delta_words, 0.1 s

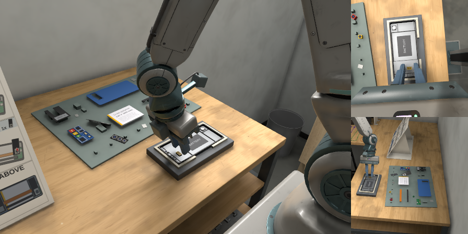R 42 430 517, 27 93 24, 67 0 -74, 21. Camera 479, 4 56 83, 100 -7 0

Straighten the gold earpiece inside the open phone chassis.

R right 2 down 1 away 2 tipnear 7 tipleft 8
